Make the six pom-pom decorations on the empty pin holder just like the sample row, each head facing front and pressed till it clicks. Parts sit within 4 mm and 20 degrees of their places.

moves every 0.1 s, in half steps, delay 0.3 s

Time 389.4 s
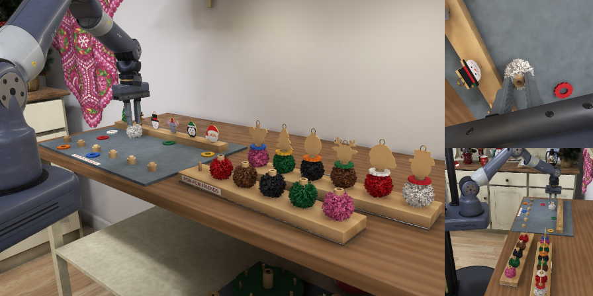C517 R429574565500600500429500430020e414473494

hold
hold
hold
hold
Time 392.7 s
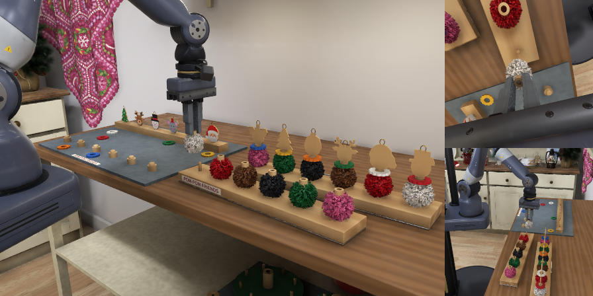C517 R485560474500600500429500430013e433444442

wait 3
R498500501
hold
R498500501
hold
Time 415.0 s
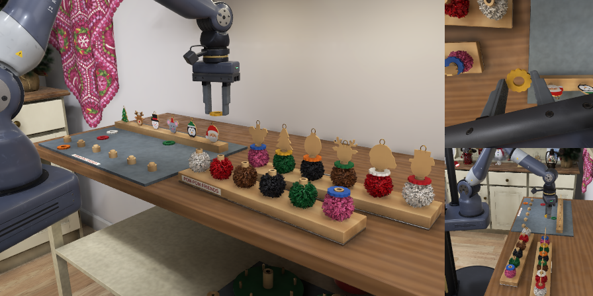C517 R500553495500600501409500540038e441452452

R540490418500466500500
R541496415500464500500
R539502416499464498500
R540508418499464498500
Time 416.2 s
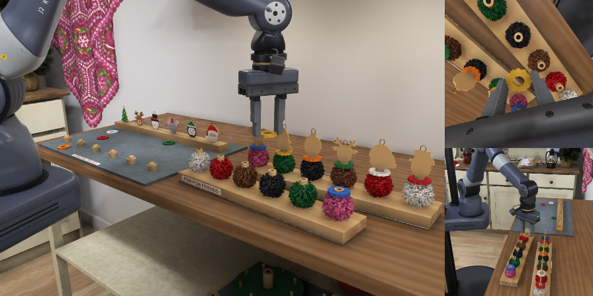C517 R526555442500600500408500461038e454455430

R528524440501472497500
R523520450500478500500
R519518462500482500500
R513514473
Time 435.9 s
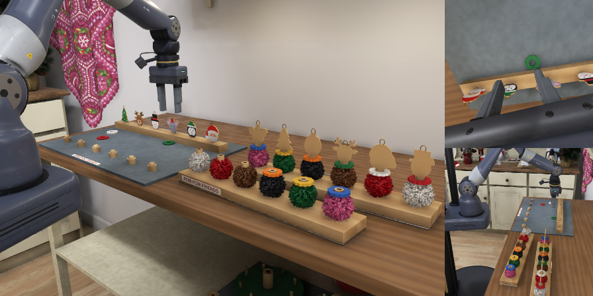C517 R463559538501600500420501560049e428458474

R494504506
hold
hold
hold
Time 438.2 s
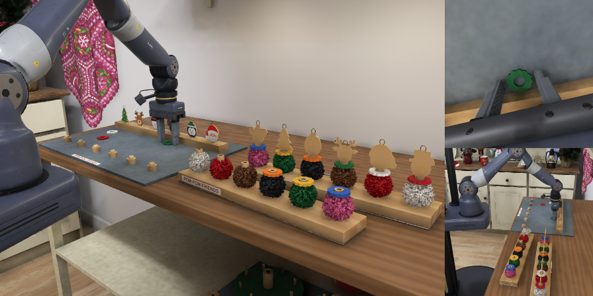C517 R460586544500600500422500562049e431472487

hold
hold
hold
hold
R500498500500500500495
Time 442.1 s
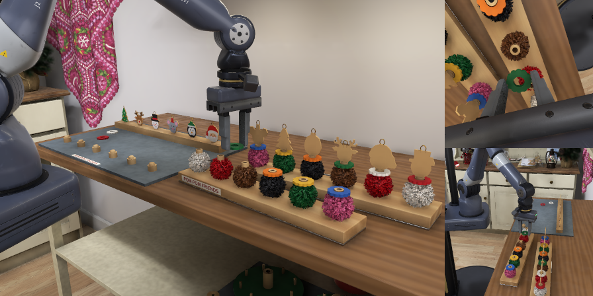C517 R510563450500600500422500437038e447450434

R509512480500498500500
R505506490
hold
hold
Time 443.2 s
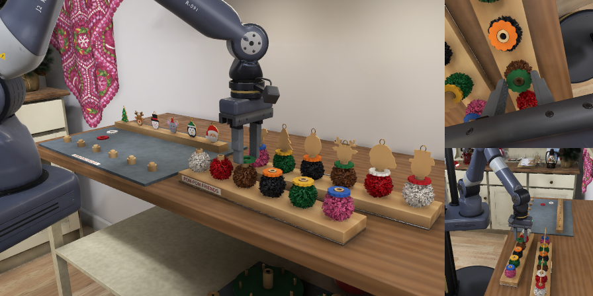C517 R515566441500600500429500430038e452453430

hold
R498502504
R496504505
R496508505
R497510502
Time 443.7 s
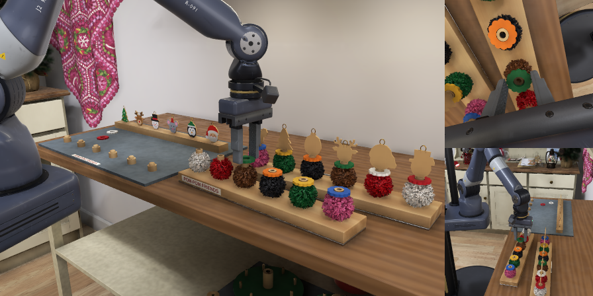C517 R514567441500600500429500430038e452453430

R498510501
R500508500
R500506500
hold
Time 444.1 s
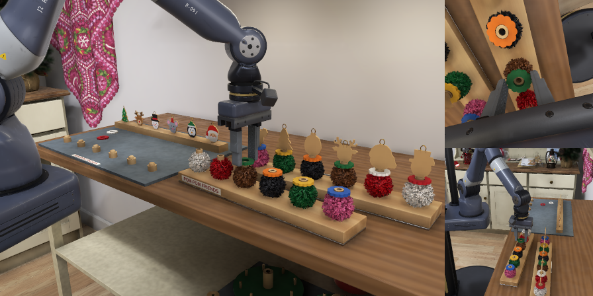C517 R514568442500600500429500430038e453454431

R497498499
hold
hold
hold
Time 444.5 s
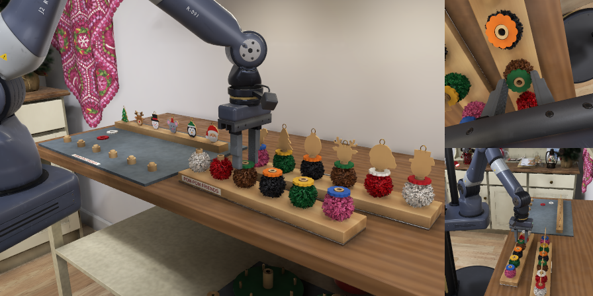C517 R514570442500600500429500430038e453454431

R500500500500500500511
hold
hold
hold
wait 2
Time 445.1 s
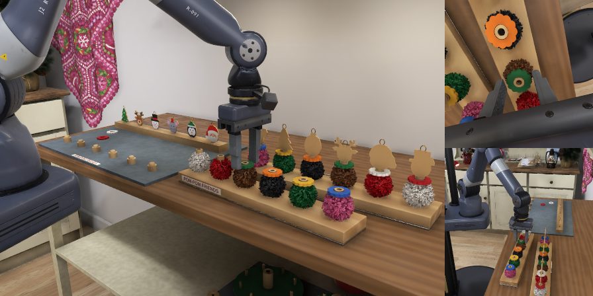C517 R514570442500600500429500430047e453454431

R498480501
R494462506
R479462523500502500500
R464472544500506500500
R449486566500508500500
R437498580500510500500
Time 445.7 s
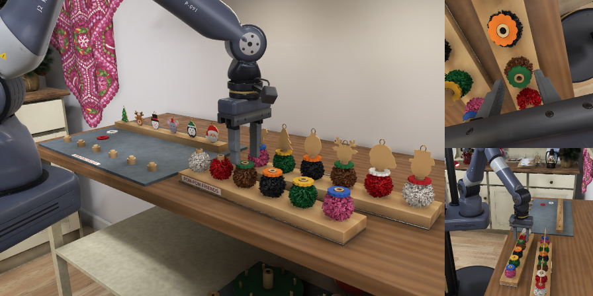C517 R514566443500600500429500430049e451452431

R432504586500510500500
R432506586500510500500
R433506588500512500500
R431506589500512500500
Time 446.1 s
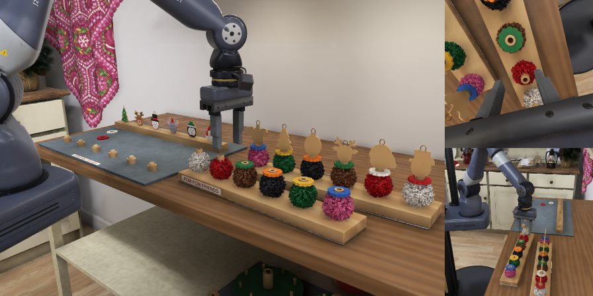C517 R503562456500600500425500434049e444448436

R432506586500510500500
R434506587501510502500
R434508587501512502500
R433508588500512500500
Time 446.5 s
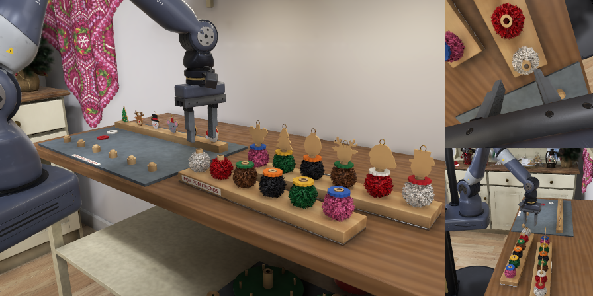C517 R488564476500600500420500441049e437447444

R432508586502510499500
R433508585503510501500
R433506588501512502500
R433508588500512500500
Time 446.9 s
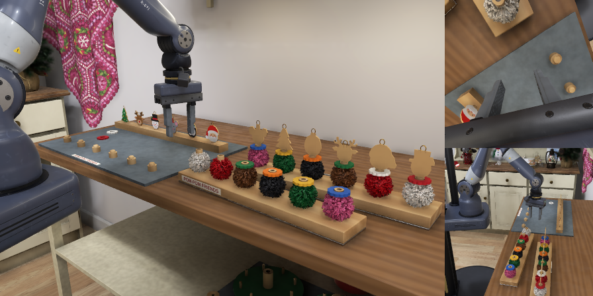C517 R473566495500600499415500448049e431447454

R434508587500510500500
R434508587501510502500
R433508588503512501500
R433508585502512499500
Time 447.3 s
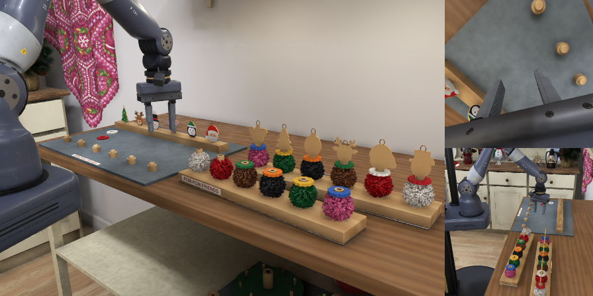C517 R458568514501600500411500455049e426450464

R433506585500510500500
R434506587501510502500
R434508587501510502500
R434508587500512500500
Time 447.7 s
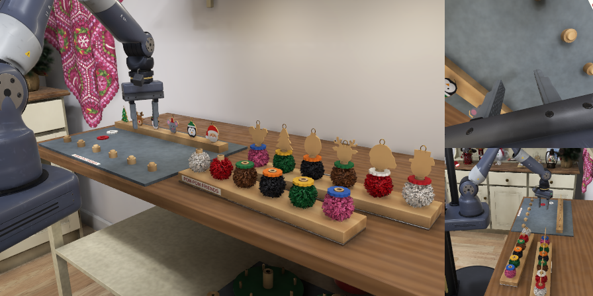C517 R443569533501600500407501463049e420455475

R433508585502512499500
R433508585503510501500
R437506580501510502500
R442506577500510500500
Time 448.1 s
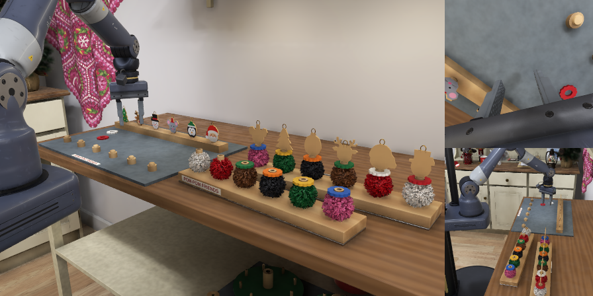C517 R429571552500600499404500470049e413464486

R449508566502508499500
R457512556503506501500
R465514546501506502500
R472514534
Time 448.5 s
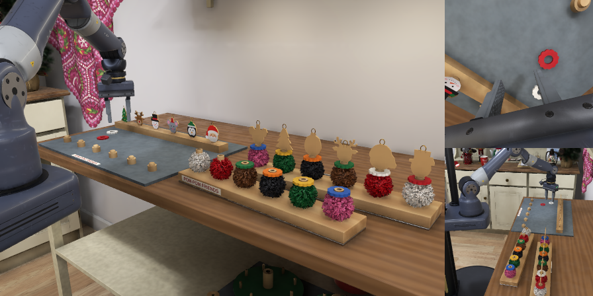C517 R415573571500600499402500478049e407475497

R482512523500502500500
R488508515
R494504506
hold
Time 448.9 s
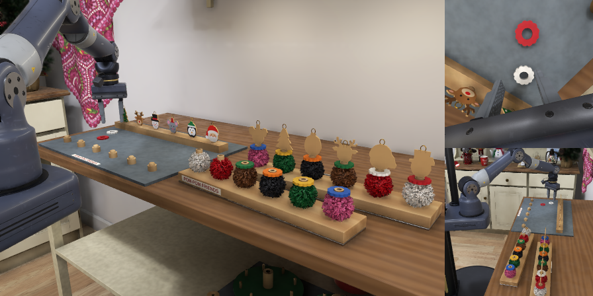C517 R407576580500600500402500482049e403486503

hold
hold
hold
hold
R502498496
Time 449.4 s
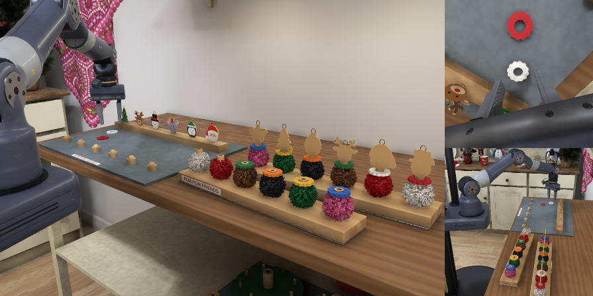C517 R404577583500600499402500483049e402489505

hold
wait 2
R502502496502514499500
R501506494502528499500
R501508494500530500500
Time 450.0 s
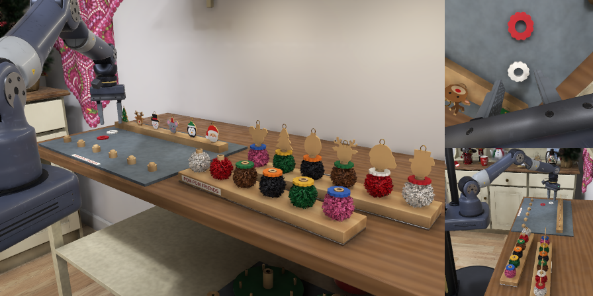C517 R405577583500600500402500483049e402489505

R501510497500526500500
R502516499500516500500
R501522497
R501522497
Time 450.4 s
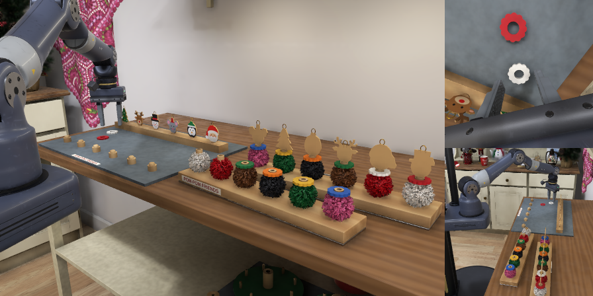C517 R405579583500600500400500501049e402489505

R501520497
R501512497
hold
hold
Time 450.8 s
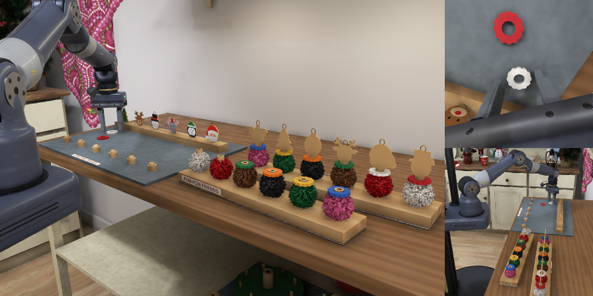C517 R405584583501600500400501505049e402491506

hold
R501498497501500502485
hold
hold
hold
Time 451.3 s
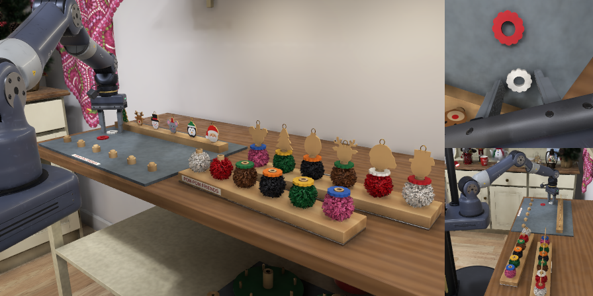C517 R405585583500600500400500505049e402492506

hold
R502498499500500500495
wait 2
R501498497
R501488497
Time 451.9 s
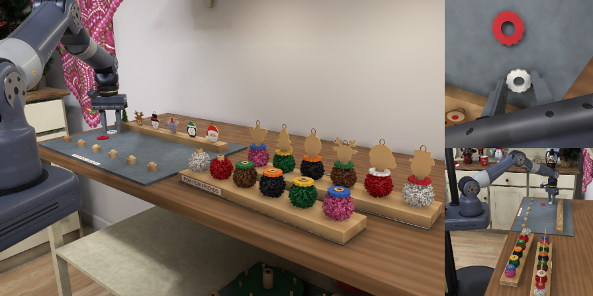C517 R405585583500600500400500505038e402492506

R501470497
R503454493
R507446488500498500500
R521452473500496500500
R539464449500492500500
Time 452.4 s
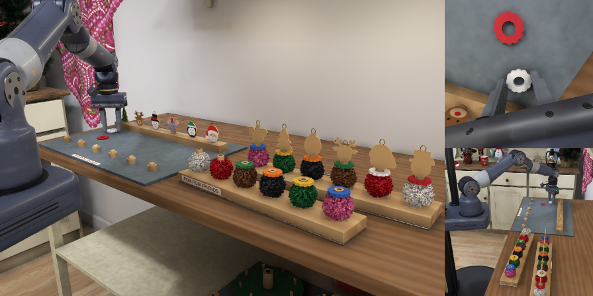C517 R405583583500600500400500505038e402490505

R552476429500486500500
R557484419500484500500
R561488414500484500500
R565490411500484500500
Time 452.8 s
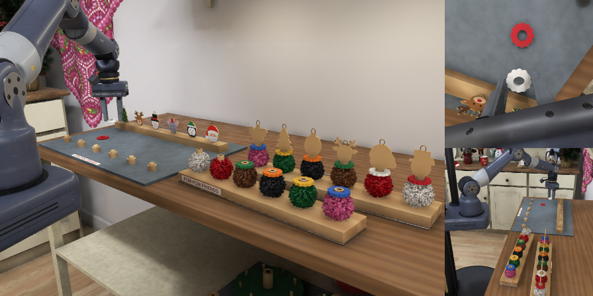C517 R410573577500600500400500502038e404480500

R565490411500484500500
R561490414500486500500
R563490413499484498500
R563492413499484498500
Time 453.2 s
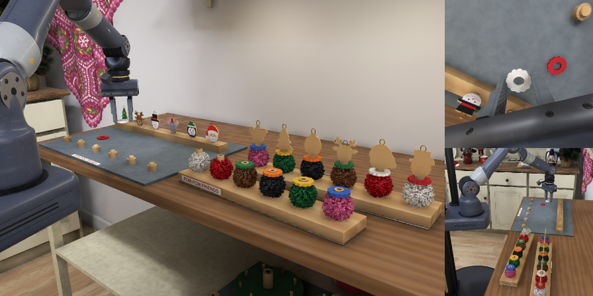C517 R421571562500600501400500491038e411466489

R563492413498484501500
R562490415498484501500
R564490414500484500500
R561490414500486500500
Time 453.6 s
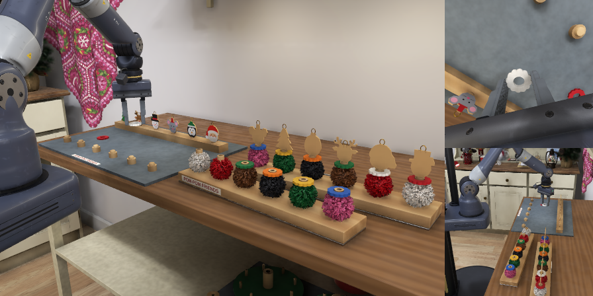C517 R437569541500600501403501478038e417457478

R561492414500486500500
R561492414499484498500
R562492415499484498500
R562492415500484500500
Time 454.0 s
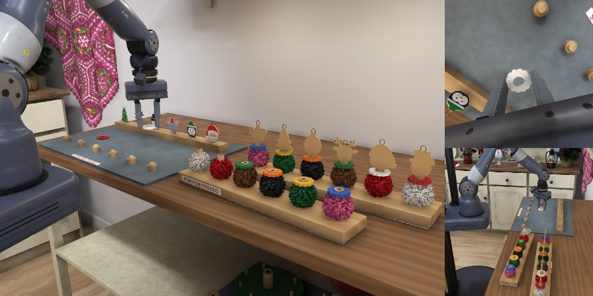C517 R451568522499600501406500466038e423451468

R562492415500484500500
R563490413500484500500
R561492414499484498500
R562492415499484498500
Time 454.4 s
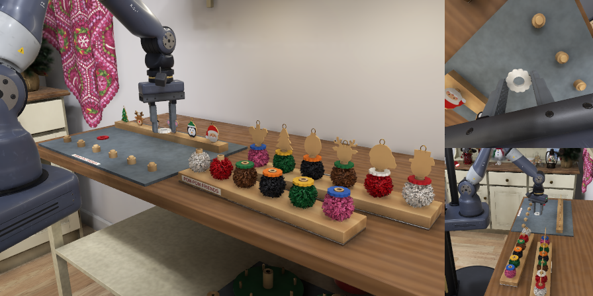C517 R464566504500600501411500455037e428448458

R562492415500484500500
R562492415500484500500
R560492419499486498500
R555494427499486498500
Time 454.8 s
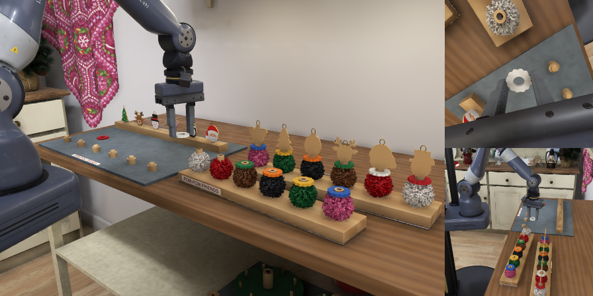C517 R478564485500600501417500445037e432446448

R548498434500488500500
R542502443500490500500
R535506451500490500500
R527512461499492498500
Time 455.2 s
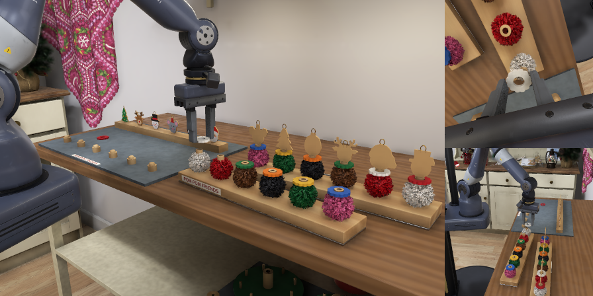C517 R492563468500600501424500436037e438446440

R519514471499496498500
R514512481
R509508487
hold
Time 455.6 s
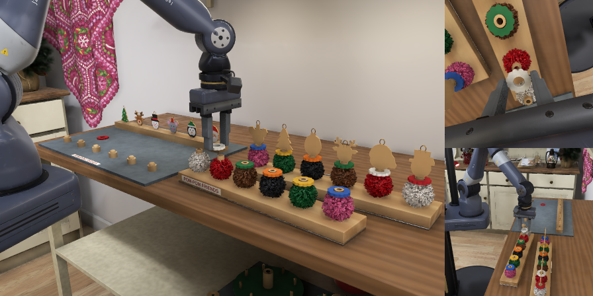C517 R500565457500600501428500430037e443448436

hold
hold
hold
hold
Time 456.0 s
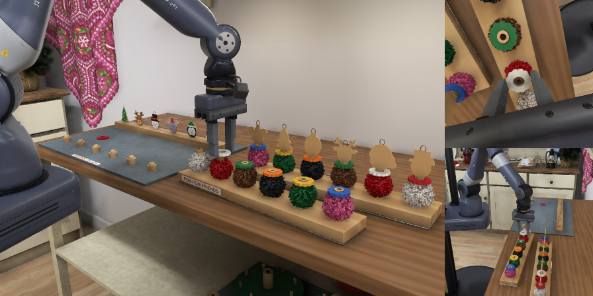C517 R502566454500600500429500430037e445449436

R497500502
hold
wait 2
R498502504
R497504507
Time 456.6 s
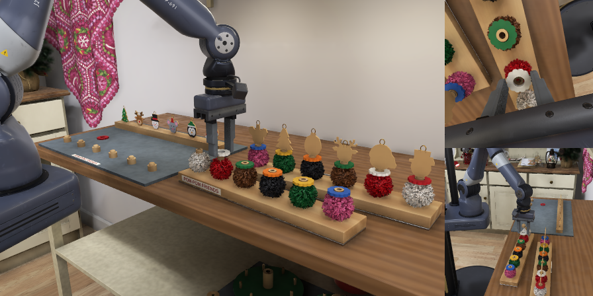C517 R502567454500600500429500430037e445449436

R496508505
R498510501
R500510500
R500510500
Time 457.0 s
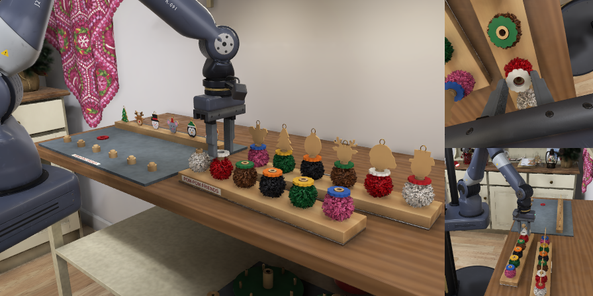C517 R501567455500600500429500430037e445449436

hold
hold
hold
R499500498500498500511
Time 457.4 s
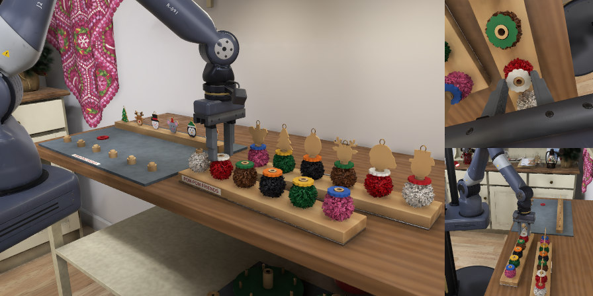C517 R501570455500600500429500430037e446450437

hold
hold
hold
hold
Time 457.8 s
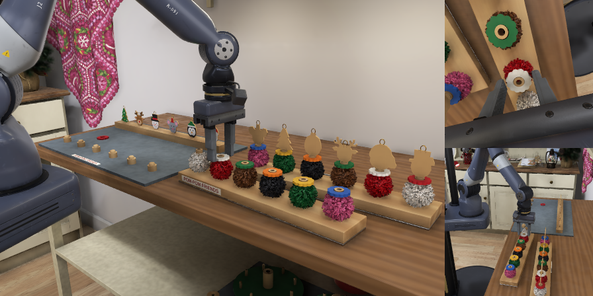C517 R501570455500600500429500429047e446450437

hold
R498480501
R494464506
R481464522
R465472539
R448486557
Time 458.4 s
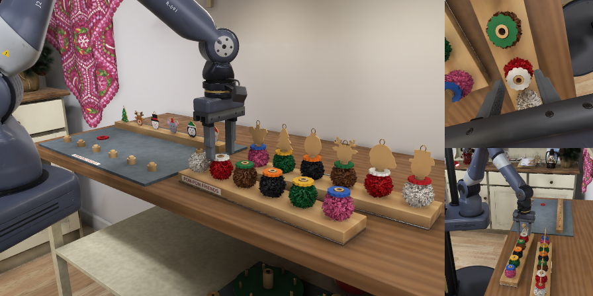C517 R501567456500600500429500429048e445450437

R434500571
R429508578
R429510578
R429508578
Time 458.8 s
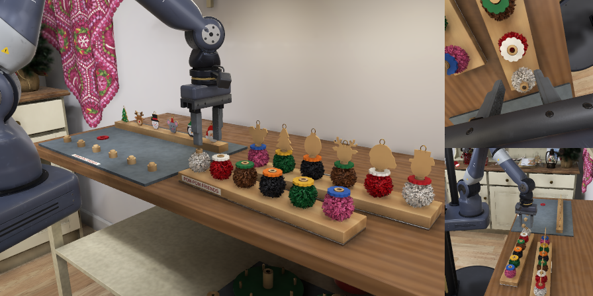C517 R492563465500600500429500429048e438446439

R427508579
R427510579
R427510579
R430510580
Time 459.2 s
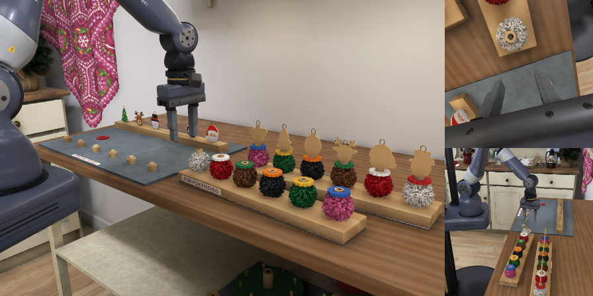C517 R479564481500600500429500429048e432445446

R430510580
R428510581
R429508578
R431508577500500500500
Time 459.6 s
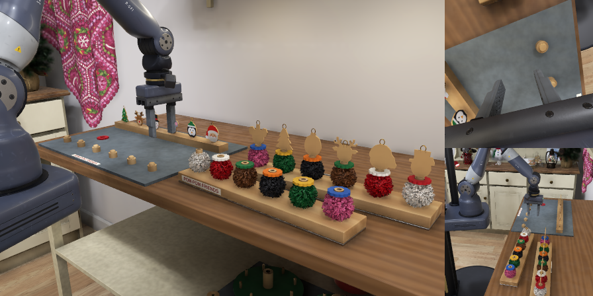C517 R461567500500600500429501429048e426446455

R429510578
R429510578
R429510578
R431510577
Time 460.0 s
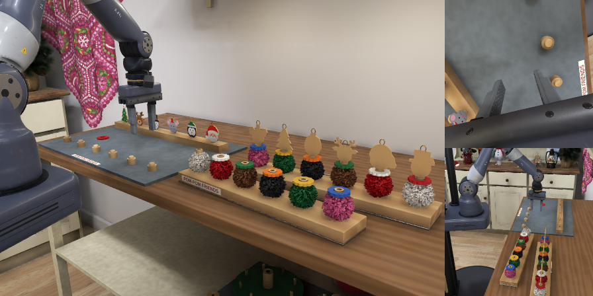C517 R447569516500600500429500429048e420449465

R429510578
R430508580
R431508577
R435510572
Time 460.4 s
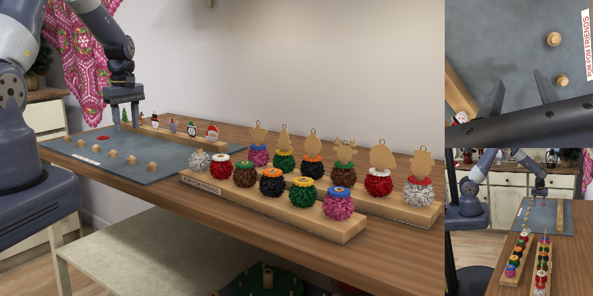C517 R429572535500600500429500429048e414454475

R439512568
R449512558
R457512548
R464514540
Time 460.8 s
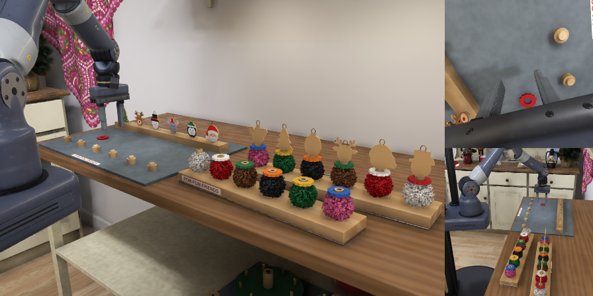C517 R416573550500600500429500429048e407462485

R472514530
R481510522
R485506514
hold
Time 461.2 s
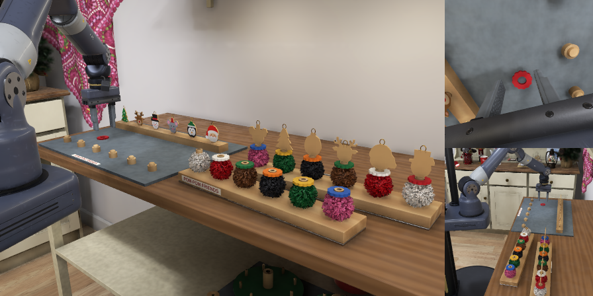C517 R405577562500600500429500429048e402469493

hold
R502498499
hold
R501500497500498500500
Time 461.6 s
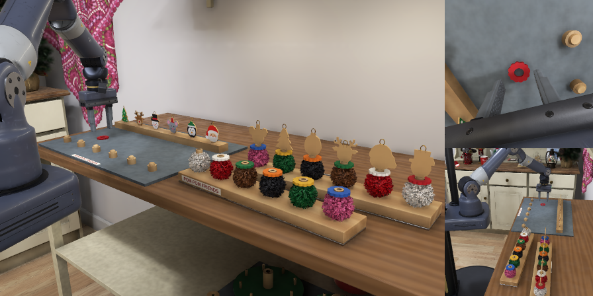C517 R402578565500600500429500429048e400473495

R501506494500488500500
R501512494500476500500
R502516496500476500500
R501520497500482500500
R501522497
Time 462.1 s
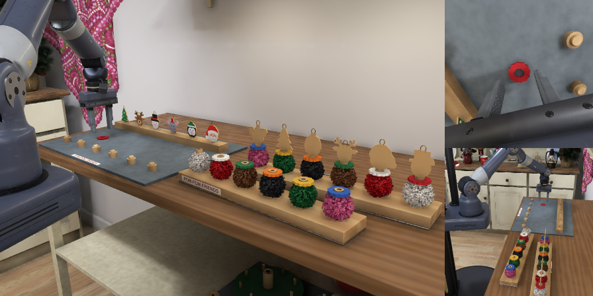C517 R402579565500600500432500427048e400473496

R501520497
R501510497
R501502497
hold
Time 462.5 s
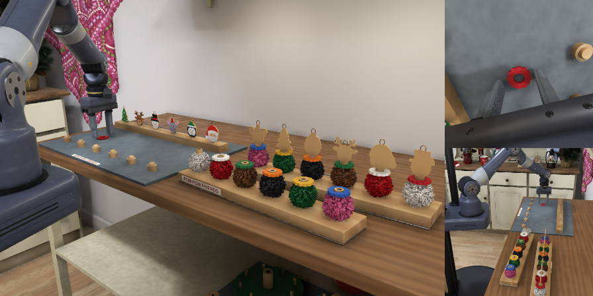C517 R402583565500600500442500418048e400475497

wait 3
R502498496
hold
R502496496
hold
